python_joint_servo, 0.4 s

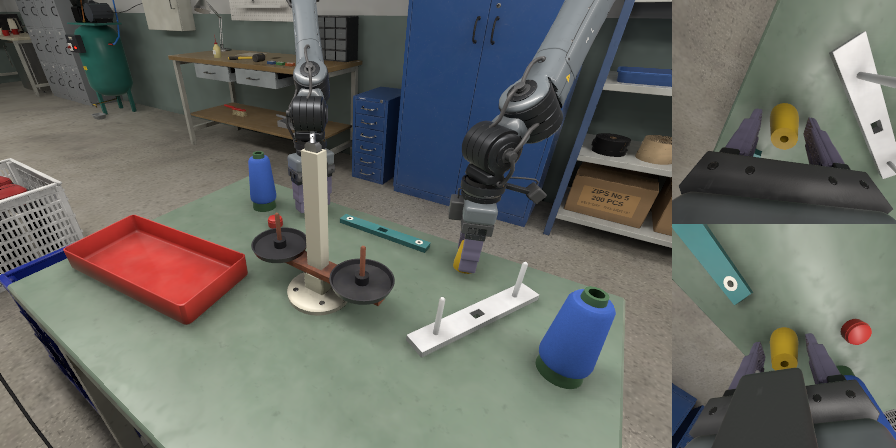R joints -19 4 -29 71 9 -52 -39, 182 -118 769, 0 0 -100, 87 -49 0, 60. L joints -12 20 -26 70 -19 -49 -34, 238 246 770, 0 0 -100, 98 19 0, 60. Torso joints 709. Base. Camera 832 270 1171, -76 -38 -52, -45 90 -1
right.servo_j([-0.336, 0.077, -0.510, 1.244, 0.160, -0.906, -0.684])
right.gripper.move(0.060)
left.servo_j([-0.203, 0.346, -0.447, 1.222, -0.333, -0.858, -0.601])
left.gripper.move(0.060)
torso.move(0.709)
base.move(0.000, 0.000, 0.000)

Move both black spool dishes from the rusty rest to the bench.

right.servo_j([-0.421, 0.147, -0.545, 1.534, 0.214, -1.089, -0.700])
left.servo_j([-0.313, 0.367, -0.324, 1.504, -0.461, -1.036, -0.541])
